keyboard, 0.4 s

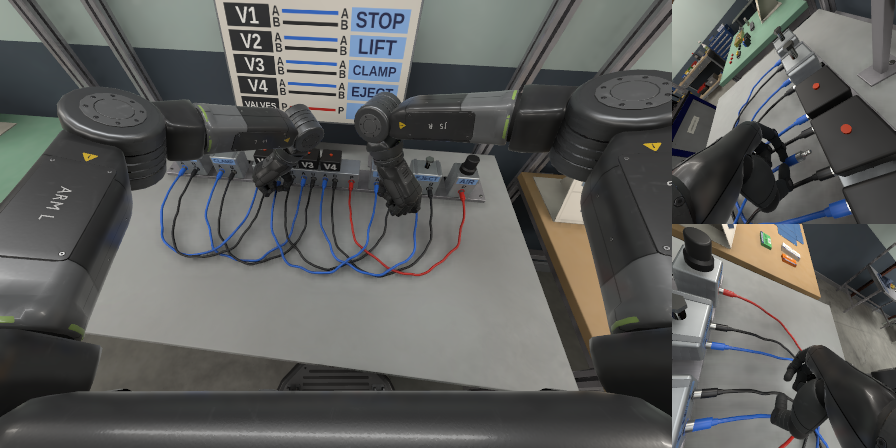R 136 475 388, -16 98 10, 77 19 -61, 9, tips 18 30 106, 18 65 108, 6 43 74, -10 40 66, -22 39 59. L -161 518 468, 7 100 -4, 100 -6 4, 0, tips 17 -39 107, 21 -54 109, 6 -46 62, -10 -44 56, -22 -42 51. Base. Head 0 54. Camera 1423, 0 82 57, 100 0 0

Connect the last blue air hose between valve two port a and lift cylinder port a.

R> d8 s12 i1 e6 L> d1 f8 w3 j2
